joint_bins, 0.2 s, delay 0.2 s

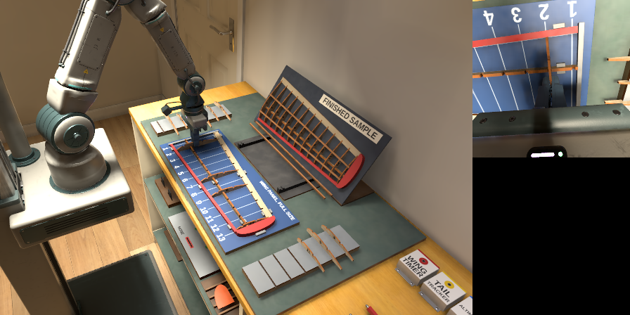R joints -18 27 -10 130 10 24 -1, 435 59 45, 0 0 -100, -1 100 0, 2. Torso joints 540. Base. Camera 66 -926 801, 37 69 -62, 89 -46 2

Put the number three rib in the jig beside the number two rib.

127 127 128 128 128 129 128 35 128 128 128 128
